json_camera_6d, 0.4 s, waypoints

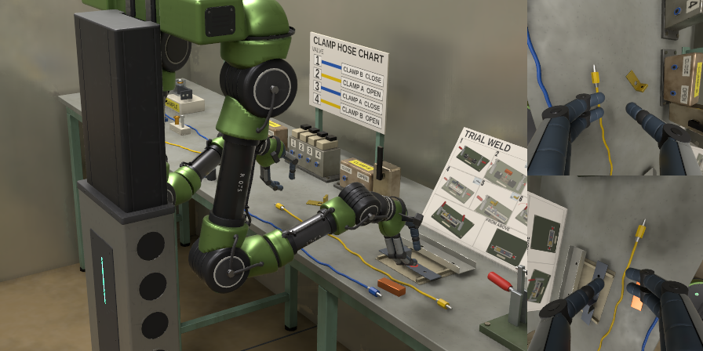R 350 182 2009, 48 74 46, -48 67 -57, 29, tips 0 -24 145, 12 23 147, -12 23 147. L 60 13 2470, 37 68 63, 82 -55 12, 29, tips 0 23 145, 12 -23 147, -12 -23 147. Base. Camera 976, 0 -94 -35
{"right": {"position": [0.350, 0.182, 2.009], "rotation": [0.731, -0.049, -0.680, -0.484, 0.666, -0.568], "gripper": 0.029, "thumb": [0.000, -0.024, 0.145], "index": [0.012, 0.023, 0.147], "middle": [-0.012, 0.023, 0.147]}, "left": {"position": [0.060, 0.013, 2.470], "rotation": [-0.431, -0.477, 0.766, 0.824, -0.554, 0.118], "gripper": 0.029, "thumb": [0.000, 0.023, 0.145], "index": [0.012, -0.023, 0.147], "middle": [-0.012, -0.023, 0.147]}, "base": [0.000, 0.000, 0.000]}

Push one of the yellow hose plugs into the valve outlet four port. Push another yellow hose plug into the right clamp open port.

{"right": {"position": [0.389, 0.221, 1.982], "rotation": [0.618, 0.200, -0.760, -0.767, 0.365, -0.527], "gripper": 0.029, "thumb": [0.000, -0.023, 0.145], "index": [0.012, 0.022, 0.146], "middle": [-0.012, 0.022, 0.146]}, "left": {"position": [0.052, 0.036, 2.504], "rotation": [-0.485, -0.357, 0.798, 0.865, -0.328, 0.379], "gripper": 0.029, "thumb": [0.000, 0.024, 0.145], "index": [0.012, -0.022, 0.146], "middle": [-0.012, -0.022, 0.146]}, "base": [0.000, 0.000, 0.000]}
